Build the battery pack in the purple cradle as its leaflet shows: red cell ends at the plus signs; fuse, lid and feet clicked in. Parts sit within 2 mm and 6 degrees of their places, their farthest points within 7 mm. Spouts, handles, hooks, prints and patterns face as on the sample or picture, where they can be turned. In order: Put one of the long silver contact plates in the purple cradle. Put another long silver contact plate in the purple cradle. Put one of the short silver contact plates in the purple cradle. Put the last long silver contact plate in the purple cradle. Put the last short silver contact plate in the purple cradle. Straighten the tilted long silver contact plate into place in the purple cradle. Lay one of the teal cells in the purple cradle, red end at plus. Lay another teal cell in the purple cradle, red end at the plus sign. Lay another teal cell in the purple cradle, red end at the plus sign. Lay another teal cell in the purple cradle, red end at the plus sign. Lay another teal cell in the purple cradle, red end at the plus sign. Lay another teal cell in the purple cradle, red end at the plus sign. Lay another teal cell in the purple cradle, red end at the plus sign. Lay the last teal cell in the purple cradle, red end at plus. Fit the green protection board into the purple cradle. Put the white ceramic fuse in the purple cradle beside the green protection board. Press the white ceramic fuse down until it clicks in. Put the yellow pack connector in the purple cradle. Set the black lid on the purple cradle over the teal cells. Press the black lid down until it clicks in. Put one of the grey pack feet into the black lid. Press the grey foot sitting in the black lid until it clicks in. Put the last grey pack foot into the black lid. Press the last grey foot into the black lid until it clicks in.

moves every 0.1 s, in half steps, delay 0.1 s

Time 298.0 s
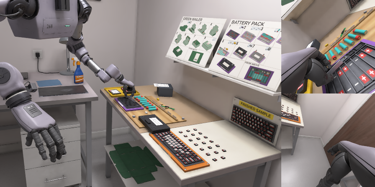C518 R438591397500600500593500462096t515488623i526605624m505606625r484606622l460602603e337518418 L489633638508600502408508461016t515469624i522439625m505438625r489460565l473463559e394551654

L508496488472494495500r500500501
hold
L502500499497500500500
L500500500
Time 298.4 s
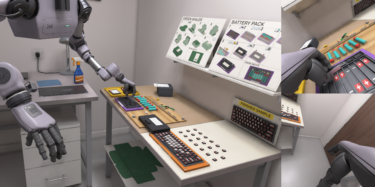C518 R438591396500600500593500462096t515488623i526605624m505606625r484606622l460602603e337518418 L490632636511599489409505458014t515467624i522439625m505439625r489460566l473463559e395548657

hold
L498500501500504497500t500497500i500504500m500504500
L496500501502512496500t500496500i500505500m500505500
Li500505500m500505500
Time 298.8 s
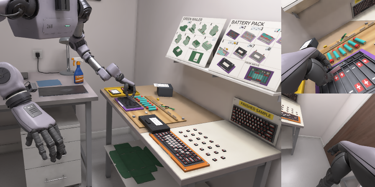C518 R438591397500600500593500462096t515488623i526605624m505606625r484606622l460602603e337518418 L490632636512599489408507462009t515465624i521441625m505442625r489460566l473463559e395547658

L498500501500504500500t500496500i499505500m500505500
L502500499500502500500t500497500i500505500m500505500
Lt500496500i499505500m500505500
L500498500t500496500
